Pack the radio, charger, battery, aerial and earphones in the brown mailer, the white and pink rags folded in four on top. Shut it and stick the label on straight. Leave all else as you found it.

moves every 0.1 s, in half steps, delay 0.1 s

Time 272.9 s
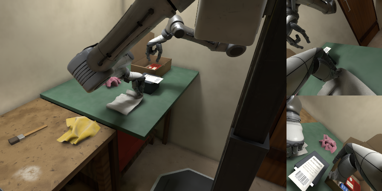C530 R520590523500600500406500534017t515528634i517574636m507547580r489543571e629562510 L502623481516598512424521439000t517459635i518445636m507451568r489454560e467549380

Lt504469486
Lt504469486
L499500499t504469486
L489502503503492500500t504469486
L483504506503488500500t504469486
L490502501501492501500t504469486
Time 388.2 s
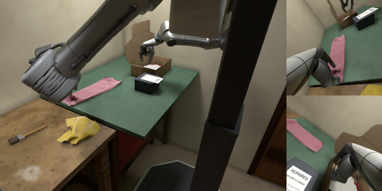C530 R512596538493600504415492551019t514526634i516576635m507547580r489543572e625557526 L420609458500600500479500402019t514474634i516424635m507453580r489457572e449544357

R533504524 L508502489501518501500
R523502517 L506502491500512500500
R511500508 L503500494501506499500
hold
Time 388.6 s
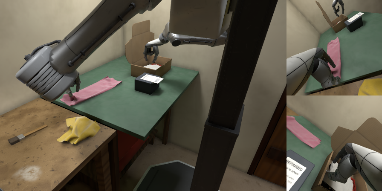C530 R517597542493600504415492552019t514526634i516576635m507547580r489543572e630553526 L422610456500600501470501405019t514474634i516424635m507453580r489457572e448542356

hold
hold
B501500496
B502500483
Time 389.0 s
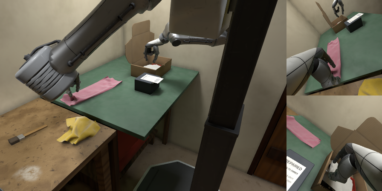C530 R517597542493600504415492552019t514526634i516576635m507547580r489543572e631553526 L422610457500600501469501405019t514474634i516424635m507453580r489457572e448542356

B504500466
B507500451
B508500442
B509500438
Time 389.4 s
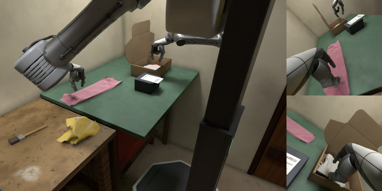C530 R531597549494600505423492563019t514526634i516576635m507547580r489543572e641553518 L425610478501600501457501410019t514474634i516424635m507453580r489457572e437542375

B508501440
B507501447
R503498497501500501500 B505500461
B503500478
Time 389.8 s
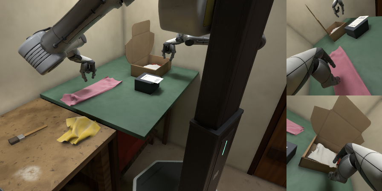C530 R549597554494600506434491574019t514526634i516576635m507547580r489543572e653553505 L432610501501600501443501418019t514474634i516424635m507453580r489457572e428542396

hold
hold
R499498496
hold
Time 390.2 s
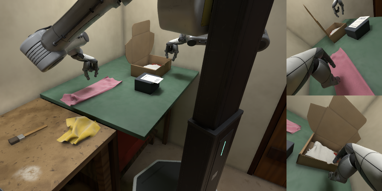C530 R550597555494600507435491575019t514526634i516576635m507547580r489543572e653553504 L433610502501600501442501419019t514474634i516424635m507453580r489457572e427542398

hold
hold
hold
L501504499t500502500i500498500
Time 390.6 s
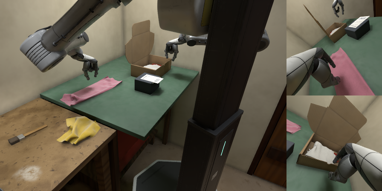C530 R550597555494600507435491575019t514526634i516576635m507547580r489543572e653553504 L433610502501600501442501419019t514474634i516424635m507453580r489457572e427542398

L501510496t500504500i500496500
L501518496500502500500
L501524496
L503530497
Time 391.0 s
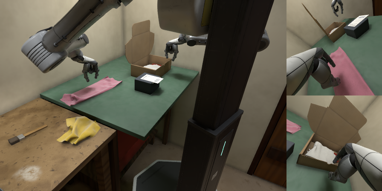C530 R550597555494600507435491575019t514526634i516576635m507547580r489543572e653553504 L433614502501600501441501419025t514478634i517421635m507453581r489457572e428543399

L503534497499502501500
L501536496
L501534496500502500500
L501532496501502501500
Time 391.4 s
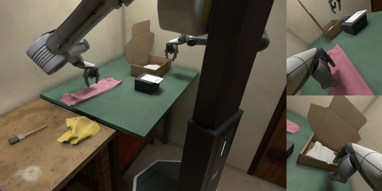C530 R550597555494600507435491575019t514526634i516576635m507547580r489543572e653553504 L433622501501600500440500420025t514478634i517420635m507453581r489457572e430546401

L501528496501502501500
L501520496
L500512497
L501506499499500501500
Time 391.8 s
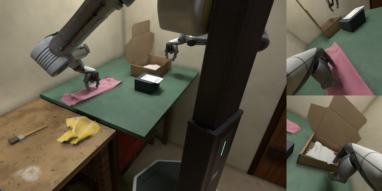C530 R550597555494600507435491575019t514526634i516576635m507547580r489543572e653553504 L433627501500600501439501420025t514478634i517420635m507453581r489457572e432548402

hold
L501498499
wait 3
L501500499
hold
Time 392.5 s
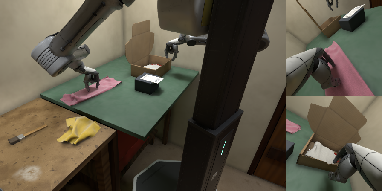C530 R550597555494600507435491575019t514526634i516576635m507547580r489543572e653553504 L433627501500600500439500420025t514478634i517420635m507453581r489457572e432548402

hold
hold
L500500497
hold
hold
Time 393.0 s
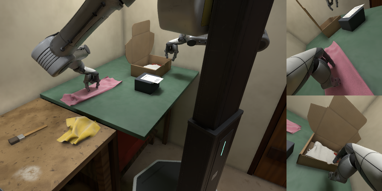C530 R550597555494600507435491575019t514526634i516576635m507547580r489543572e653553504 L433628501500600500439500420025t514478634i517420635m507453581r489457572e432548402

hold
Lt501496500i500503500
Lt501495500i500505500
Lt501495500
Lt501496500i500505500
Li500505500
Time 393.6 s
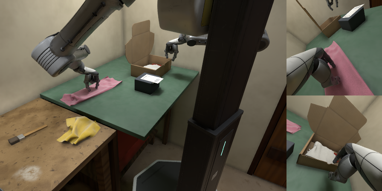C530 R550597555494600507435491575019t514526634i516576635m507547580r489543572e653553504 L433628501500600500439500420017t515473634i517425636m507453581r489457572e432548402

Lt501497500i500505500
Lt501497500i500505500
Li500505500
Lt500497500i500505500
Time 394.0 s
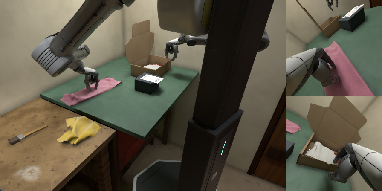C530 R550597555494600507435491575019t514526634i516576635m507547580r489543572e653553504 L433628501500600500439500420011t515469634i517431636m507453581r489457572e432548402

Lt500497501i500506500
Lt500497500i500506500
Lt501496500i501506500
Lt501495500i501506500
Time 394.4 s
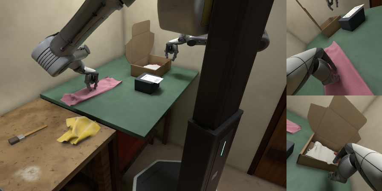C530 R550597555494600507435491575019t514526634i516576635m507547580r489543572e653553504 L433628501500600500439500420005t516467634i517437636m507453581r489457572e432548402

Li501506500
Lt501496500i501505499
Lt501495500i500504499
L501500499t501495500
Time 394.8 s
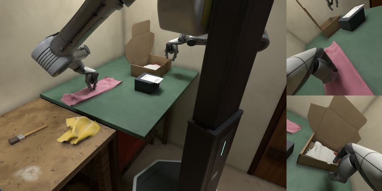C530 R550597555494600507435491575019t514526634i516576635m507547580r489543572e653553504 L433628501500600500439500420000t517461634i518445635m507453581r489457572e432548402

Lt501495500
Lt501495500
L501500499t500496499i500503499m500500499
Lt501488496i502513496m500500497r500500498
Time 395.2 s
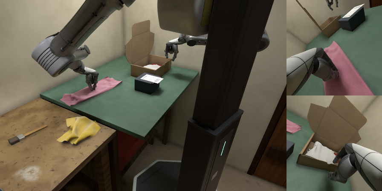C530 R550597555494600507435491575019t514526634i516576635m507547580r489543572e653553504 L433628501500600500439500420000t517457635i518444636m507453580r489457572e432548402

Lt502478490i504523490m500500496r500500497
Lt503472487i506529486r500500497
L501500499t503472487m500500497r500500497
Lt503473488i505528486m500500497r500500497
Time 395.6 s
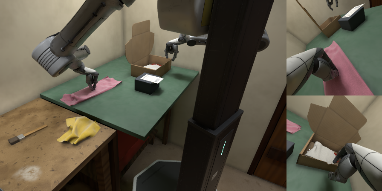C530 R550597555494600507435491575019t514526634i516576635m507547580r489543572e653553504 L433628501500600500439500420000t517456634i518446635m507453576r489457568e432548403

Lt503472487i506528485m500500497r500500497
Lt503472487m500500497r500500497
Lt503471487m500500497r500499497
Lt504471487m500500497r500499497
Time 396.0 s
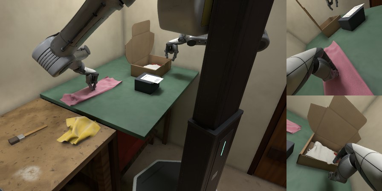C530 R550597555494600507435491575019t514526634i516576635m507547580r489543572e653553504 L433628501500600500439500420000t517456634i518447635m507453573r489456565e432548403

Lt504471487m500500497r500499497
L501500499t504471487m500500497
Lt504471487m500499498r500499498
L501500499t504471487m500499498
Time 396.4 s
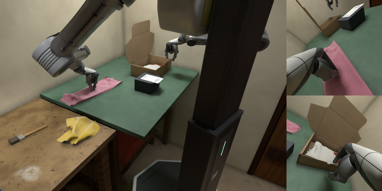C530 R550597555494600507435491575019t514526634i516576635m507547580r489543572e653553504 L433629501500600500439500420000t517456634i518446635m507452568r489455561e432548403

Lt504471487m500498499r500498499
Lt504471487m500499499
Lt504471487
Lt504471487
Lt504471487
Lt504471487
L501496499t504471487
L501492499t504471487
L499484499t504471487
L499476499t504471487
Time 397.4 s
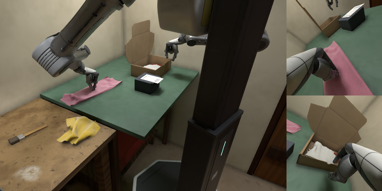C530 R550597555494600506435491575019t514526634i516576635m507547580r489543572e653553504 L433628501500600500439500420000t517456634i518446635m507451568r489453560e432548402

L501470499501502499500t504471487
L501466499t504471487
L500464497t504471487
L501464499t503471487i505527486
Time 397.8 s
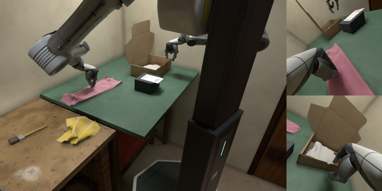C530 R550597555494600506435491575019t514526634i516576635m507547580r489543572e653553504 L433621501500600500439500421000t517456634i518446635m507451568r489453560e430545400

L500466500t503471487
L499468499t503471487
L501474499t503472487
L501482499t503472487
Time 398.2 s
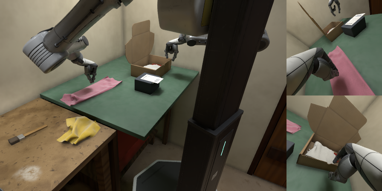C530 R550597555494600506435491575019t514526634i516576635m507547580r489543572e653553504 L433614501500600500439500421000t517456634i519446635m507451568r489453560e428543399

L501488499t503472487
Lt503472487
Lt503472487
Lt503472487
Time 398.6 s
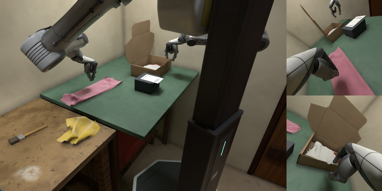C530 R550597555494600507435491575019t514526634i516576635m507547580r489543572e653553504 L433612501500600500439500421000t517456634i519446635m507451568r489453560e427542399

Lt503472487
Lt503472487
Lt503472487
Lt503477489i504522489m500500501r500501501
L501502499t499499498i500499499m500501505r500502504
L501506499t495525501i498473501m500499508r500503507
L501510499t495531501i498464501m500501510r500501506
L501512499t495530500i498469500r500501506
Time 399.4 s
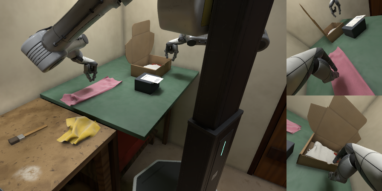C530 R550597555494600507435491575019t514526634i516576635m507547580r489543572e653553504 L433614501500600500439500421007t516466635i518434636m507451574r489456566e427543399

L501514499i499484499m500501504r500501505
L501514499i500495499m500501502
L501516499
L501516499t500501500
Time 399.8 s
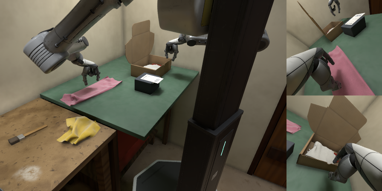C530 R550597555494600507435491575019t514526634i516576635m507547580r489543572e653553504 L433617501500600500439501421041t512489634i516409635m507453580r489457571e428544400

L501516499
L501516499
L501514499
L501514499
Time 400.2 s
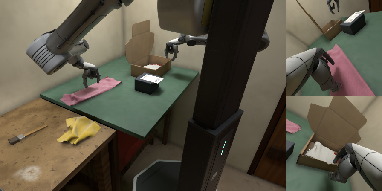C530 R550597555494600507435491575019t514526634i516576635m507547580r489543572e653553504 L433621501500600500439500421042t512489634i516409635m507453580r489457571e430545401

L501516499
L501514499
L501512499
L501510499499500501500
